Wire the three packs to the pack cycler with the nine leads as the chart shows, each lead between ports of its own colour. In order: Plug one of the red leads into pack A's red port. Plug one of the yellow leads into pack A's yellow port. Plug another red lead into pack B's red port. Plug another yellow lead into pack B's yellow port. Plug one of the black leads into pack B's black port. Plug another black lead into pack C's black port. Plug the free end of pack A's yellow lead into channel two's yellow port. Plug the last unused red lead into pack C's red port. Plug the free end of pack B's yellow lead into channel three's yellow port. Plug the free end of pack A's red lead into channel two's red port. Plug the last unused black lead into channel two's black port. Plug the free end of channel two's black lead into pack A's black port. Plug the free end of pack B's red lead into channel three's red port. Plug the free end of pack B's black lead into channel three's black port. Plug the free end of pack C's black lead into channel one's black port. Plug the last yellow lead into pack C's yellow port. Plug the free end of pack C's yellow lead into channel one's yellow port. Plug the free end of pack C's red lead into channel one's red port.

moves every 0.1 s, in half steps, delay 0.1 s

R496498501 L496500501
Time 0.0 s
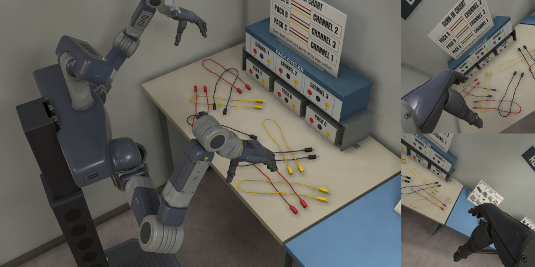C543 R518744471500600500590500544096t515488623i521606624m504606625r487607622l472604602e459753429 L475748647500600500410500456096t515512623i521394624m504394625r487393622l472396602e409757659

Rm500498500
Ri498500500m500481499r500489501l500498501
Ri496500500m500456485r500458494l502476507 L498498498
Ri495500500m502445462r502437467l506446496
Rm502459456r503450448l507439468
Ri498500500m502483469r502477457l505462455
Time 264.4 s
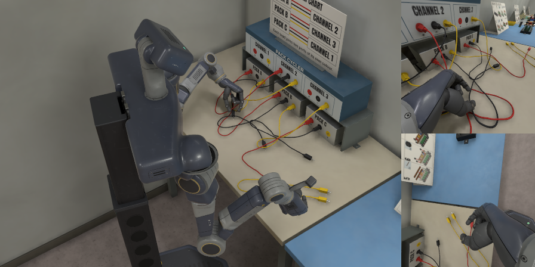C543 R563808502530544585534578448013t516527624i515567625m507543574r490540566l478539559e488824472 L515842649498581441400500504013t514473624i515433625m506457574r490460566l479461559e449812619

L498526511
L499518513
L499514513
L498512511
L500508508
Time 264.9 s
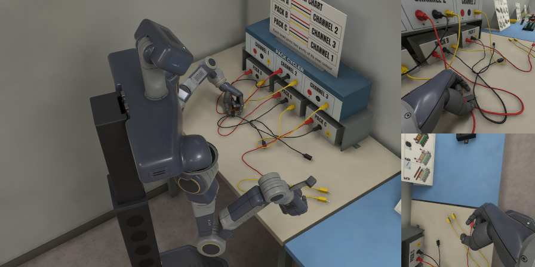C543 R563808502530544585534578448013t516527624i515567625m507543574r490540566l478539559e488824472 L515849652498581441400500504013t515473624i515433625m506457574r490460566l479461559e450811621

hold
Lm501500501
hold
Lt496501500
hold
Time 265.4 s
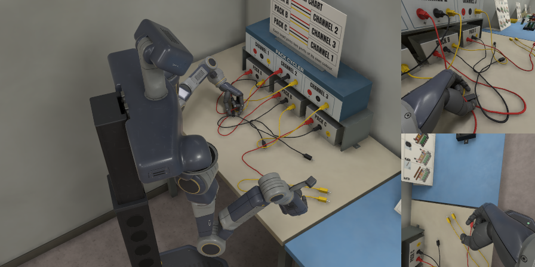C543 R563808502530544585534578448013t516527624i515567625m507543574r490540566l478539559e488824472 L515850653498581441400500504014t517473624i515433625m507457575r490460566l479461559e451810622

Lt495501500
hold
Lt494500500m499500500
hold
L497504503t494500500m499500499r500501500
L497504505t494501500
L497504507t493501500m500500499
L497504507
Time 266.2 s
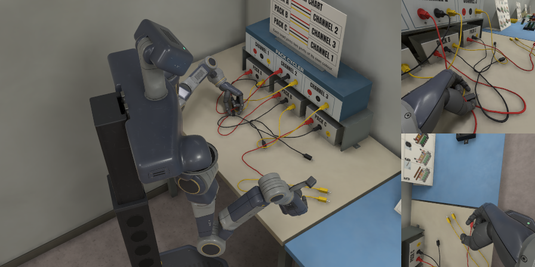C543 R563808502530544585534578448013t516527624i515567625m507543574r490540566l478539559e488824472 L515850654498581441400500504013t517472624i516433625m506456574r490460566l479461559e451810622

L497504505t492502500r500499500
hold
Lt491502500
Lm501500500
hold
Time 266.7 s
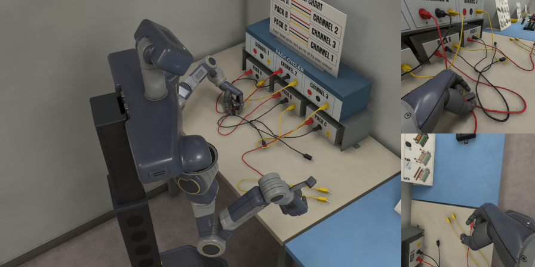C543 R563808502530544585534578448013t516527624i515567625m507543574r490540566l478539559e488824472 L515850654498581441400500504013t517472625i516433625m506456574r490460566l479461559e451809623

Lt491502500
hold
Lm500500501
Lt490503499
hold
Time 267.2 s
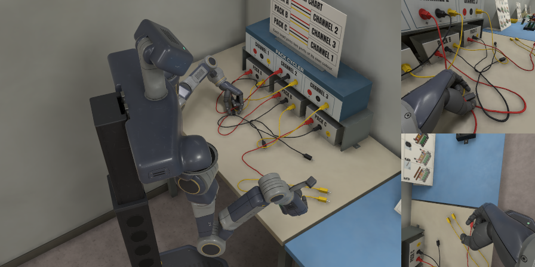C543 R563808502530544585534578448013t516527624i515567625m507543574r490540566l478539559e488824472 L515849654498581441400500504013t516472625i515433625m507456575r490460566l479461559e451809623

Lm499500500
Lr500501500
hold
hold
L498502500t495498500i500504500
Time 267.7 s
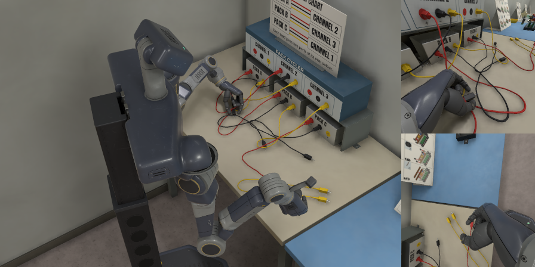C543 R563808502530544585534578448013t516527624i515567625m507543574r490540566l478539559e488824472 L515849654498581441400500504013t515473624i515433625m506456575r490460566l479461559e451809623

L498500502t499496500r500499500
L499500504i500505500
Lt500495500i500505500
L500502500t499495500i500505500
Lt498495500i500505500
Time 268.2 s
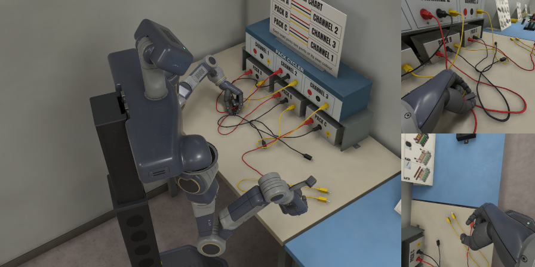C543 R563808502530544585534578448013t516527624i515567625m507543574r490540566l478539559e488824472 L515849655498581441400500504007t517470625i516439626m506456575r490460566l479461559e452809624

Lt498494499i500505500
Li500501500
L499500504t499489497i502509497m500500499r500500499
L498496509t499481494i503517493m501500497r500500497l500500497
L498488509t500476491i504523490
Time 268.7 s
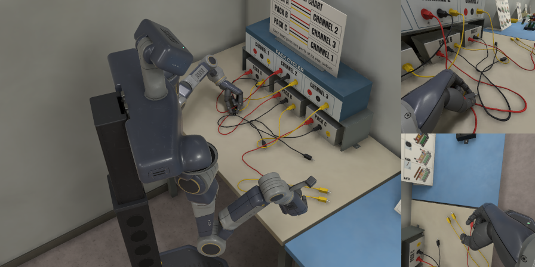C543 R563808502530544585534578448013t516527624i515567625m507543574r490540566l478539559e488824472 L515849656498581441400500504003t517467625i516442626m506456574r490460566l479461559e452809624

L497476505m500500497r500500497
L492462492500494502500m500500497r500500497l501499498
L484454477499486504500m500500497r500500497l501499498
L471452455495470507500m500500497r500500497l501499498
L458456442494454510500m500500497r500500497l500500498
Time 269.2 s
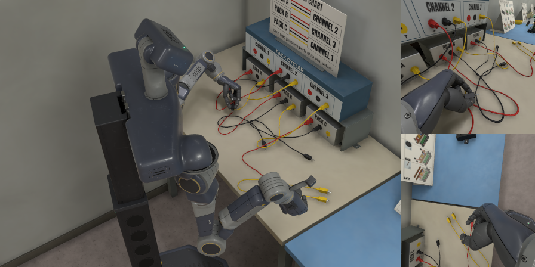C543 R563808502530544585534578448013t516527624i515567625m507543574r490540566l478539559e488824472 L513841654501581441400498496001t515465624i517442626m506456569r490460561l479460555e450810622

L447466457493442514500
L439478485491434516500m500500497r500499497l500500498e480532421
L435488511487430515500
L434494525485426514500
L445498539483424514500m500499498r499499499l500499499
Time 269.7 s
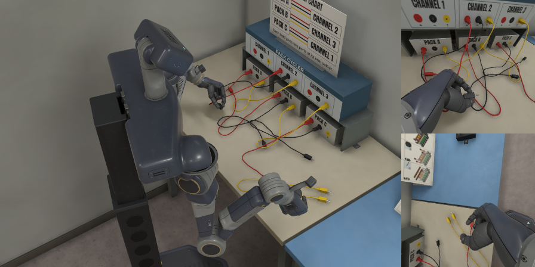C543 R563808502530544585534578448013t516527624i515567625m507543574r490540566l478539559e488824472 L498834649527577442422482440001t514465624i517442626m506456565r490459557l479459552e443821599

L464500551483424514500
L483502561480424511500
L497502568479424509500m500500499r500499499
L508502572481424506500
L516504572482426504500e501494524
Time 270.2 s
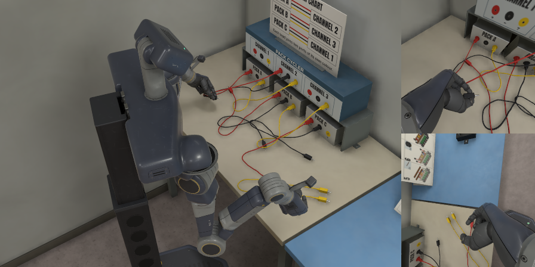C543 R563808502530544585534578448013t516527624i515567625m507543574r490540566l478539559e488824472 L494834666556572460484462409001t514465624i517442626m506455563r490458556l478458551e445823595

L542508566482434502500
L566508565484440502500
L582510563485446499500
L588512562489452498500
L585512557493466497500
